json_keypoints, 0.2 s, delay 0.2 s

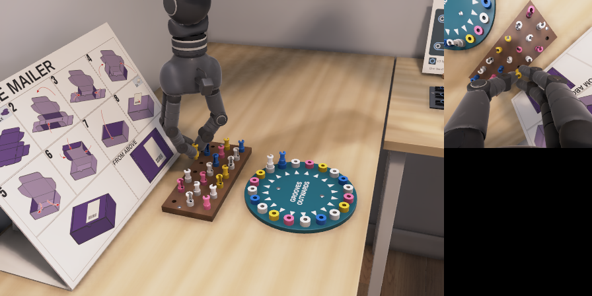R 822 -145 74, 2 6 -100, 75 65 5, 0, tips 0 -11 175, 15 10 178, -15 7 176. Base. Camera 477 541 538, 33 -78 -53, -93 -36 -5
{"arm": {"points": [819.6, -152.2, 193.8, 814.1, -151.8, 73.5, 829.2, -138.7, 74.6], "thumb": [0.0, -10.6, 175.4], "index": [15.2, 10.1, 178.3], "middle": [-15.2, 6.8, 176.1]}, "base": [0.0, 0.0, 0.000]}

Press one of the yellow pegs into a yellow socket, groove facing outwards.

{"arm": {"points": [793.0, -156.2, 206.4, 787.7, -159.0, 86.1, 796.3, -141.0, 87.0], "thumb": [0.0, -9.5, 174.9], "index": [15.2, 5.1, 176.6], "middle": [-15.2, 7.7, 176.7]}, "base": [-0.1, 0.0, 0.000]}
